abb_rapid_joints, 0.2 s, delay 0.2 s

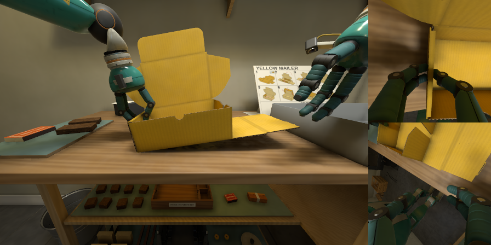R joints 79 94 -54 115 124 -69 101, 427 -236 134, -1 52 -86, 44 -77 -47, 69, tips 0 -44 146, 12 42 146, -12 43 147. L joints 113 62 -92 97 -80 62 -32, 555 128 67, 15 -20 -97, 0 -98 20, 3, tips 0 11 144, 12 -9 145, -12 -9 146. Torso joints 428. Base. Head 0 17. Camera 195 0 168, 96 0 -29, 0 -100 0
T_ROB_R: MoveAbsJ [79.3,94.5,-53.6,114.6,124.1,-68.7,100.5], vmax, fine, tool0;
T_ROB_R: g_MoveTo 69.0;
T_ROB_R: Set_thumb [0.0,-43.6,145.6];
T_ROB_R: Set_index [11.5,42.4,146.5];
T_ROB_R: Set_middle [-11.5,42.7,146.6];
T_ROB_L: MoveAbsJ [112.7,61.8,-92.3,96.8,-79.7,61.7,-32.0], vmax, fine, tool0;
T_ROB_L: g_MoveTo 3.0;
T_ROB_L: Set_thumb [0.0,10.8,144.3];
T_ROB_L: Set_index [11.5,-9.3,144.8];
T_ROB_L: Set_middle [-11.5,-9.3,145.5];
Set_torso [428.1];
Set_base [0.0,0.0,0.0];
Set_head [-0.1,17.2];

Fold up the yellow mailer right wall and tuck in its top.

T_ROB_R: MoveAbsJ [73.2,92.8,-56.4,114.3,120.1,-62.5,99.5], vmax, fine, tool0;
T_ROB_R: g_MoveTo 69.5;
T_ROB_R: Set_thumb [0.0,-43.7,145.6];
T_ROB_R: Set_index [11.5,42.8,146.5];
T_ROB_R: Set_middle [-11.5,43.4,146.6];
T_ROB_L: MoveAbsJ [111.7,62.4,-92.2,97.0,-79.4,60.7,-32.8], vmax, fine, tool0;
T_ROB_L: g_MoveTo 0.0;
T_ROB_L: Set_thumb [0.0,-16.3,128.8];
T_ROB_L: Set_index [11.5,17.0,129.7];
T_ROB_L: Set_middle [-11.5,12.4,134.5];
Set_base [0.1,0.0,0.0];
